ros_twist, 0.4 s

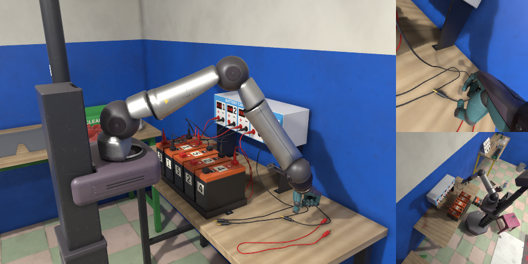R 594 -239 878, -2 7 -100, 96 28 0, 11, tips 17 29 106, 18 65 108, 6 43 74, -10 40 66, -21 39 60. Base. Camera -216 -892 1502, 49 81 -32, 85 -53 -2

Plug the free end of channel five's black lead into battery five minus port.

twist: {linear: {x: -0.015, y: 0.046, z: -0.058}, angular: {x: 0.00, y: 0.00, z: 0.04}}
gripper: {position: 0.011}
thumb: {thumb_x: 0.000, thumb_y: 0.000, thumb_z: 0.000}
index: {index_x: 0.000, index_y: 0.000, index_z: 0.000}
middle: {middle_x: 0.000, middle_y: 0.000, middle_z: 0.000}
ring: {ring_x: 0.000, ring_y: 0.000, ring_z: 0.000}
little: {little_x: 0.000, little_y: 0.000, little_z: 0.000}
cmd_vel: {linear: {x: 0.000, y: 0.000}, angular: {z: 0.000}}
